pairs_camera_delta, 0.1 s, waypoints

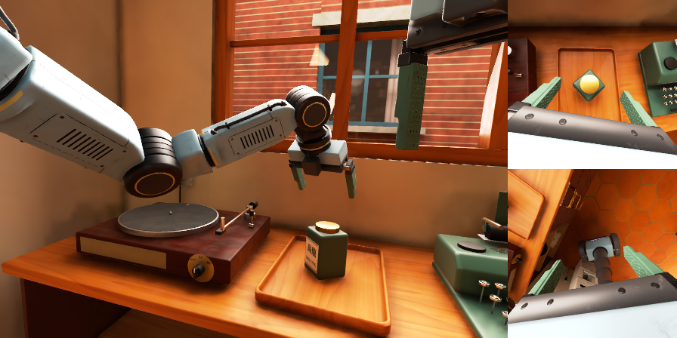R 168 -21 207, -4 99 14, 45 14 -88, 110. L 164 43 653, 31 75 58, 81 11 -58, 110. Camera 354, 4 -99 -14

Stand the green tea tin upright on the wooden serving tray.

done
